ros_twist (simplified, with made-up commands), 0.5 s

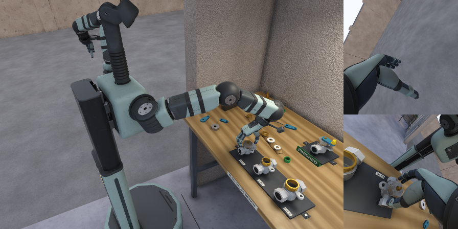R 467 -366 78, 0 0 -100, -89 45 0, 58, tips 13 4 104, 20 74 105, 5 74 105, -8 34 56. L 75 630 319, 0 3 -100, -31 -95 -2, 81, tips 13 10 103, 18 -89 104, 3 -89 105, -11 -90 102. Base. Camera -192 -861 810, 39 71 -58, 85 -52 -7

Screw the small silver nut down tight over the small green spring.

right_twist: {linear: {x: -0.001, y: -0.001, z: 0.002}, angular: {x: 0.01, y: -0.01, z: 0.43}}
right_gripper: {position: 0.052}
right_thumb: {thumb_x: 0.001, thumb_y: 0.010, thumb_z: 0.000}
right_index: {index_x: 0.000, index_y: -0.010, index_z: 0.000}
right_middle: {middle_x: 0.000, middle_y: -0.008, middle_z: 0.001}
right_ring: {ring_x: 0.000, ring_y: 0.000, ring_z: 0.000}
left_twist: {linear: {x: -0.001, y: -0.002, z: 0.001}, angular: {x: 0.00, y: 0.00, z: 0.00}}
left_gripper: {position: 0.081}
left_thumb: {thumb_x: 0.000, thumb_y: 0.000, thumb_z: 0.000}
left_index: {index_x: 0.000, index_y: 0.000, index_z: 0.000}
left_middle: {middle_x: 0.000, middle_y: 0.000, middle_z: 0.000}
left_ring: {ring_x: 0.000, ring_y: 0.000, ring_z: 0.000}
cmd_vel: {linear: {x: 0.000, y: 0.000}, angular: {z: 0.000}}
